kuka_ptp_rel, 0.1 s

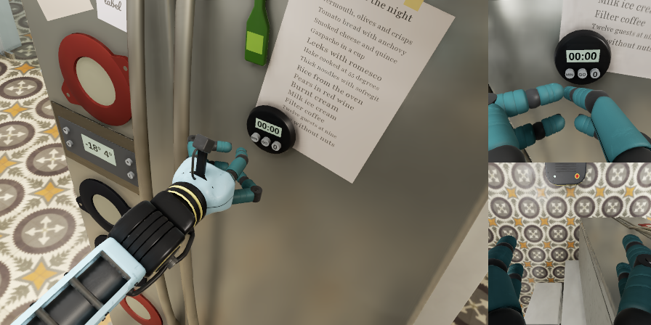R joints 148 -2 -97 54 144 -115 -25, 346 39 1523, 0 0 -100, 0 100 0, 112, tips 19 -66 131, 19 66 131, -19 66 131, -19 -66 131. L joints 54 107 -46 107 -104 16 -66, 556 519 1424, 99 4 -14, 4 -100 -4, 0, tips 1 0 133, 19 -13 105, -19 -12 106, -19 13 106. Torso joints 877. Camera 102 257 1876, 65 36 -67, 52 -85 5

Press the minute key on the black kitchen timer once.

R: PTP_REL {A1 0.09, A2 0.16, A3 0.06, A4 0.27, A5 0.06, A6 0.06, A7 0.13}
L: PTP_REL {A1 -0.20, A2 -1.82, A3 1.01, A4 -1.33, A5 -0.04, A6 0.97, A7 -1.13}
